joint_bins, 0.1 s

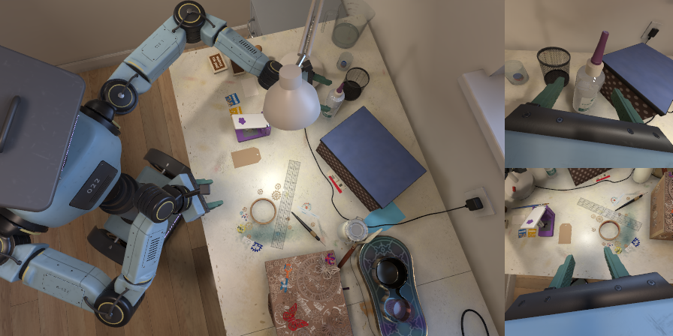R joints 80 -2 -57 101 -117 96 33, 392 149 221, 30 49 -82, 85 -53 -1, 55. L joints 54 89 -63 96 -150 33 68, 520 631 123, 83 37 -41, 41 -91 0, 88. Torso joints 124. Camera 573 52 1099, -14 23 -96, 86 51 0

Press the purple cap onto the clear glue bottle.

128 128 128 128 128 128 128 127 129 131 129 132 132 130 126 204 128
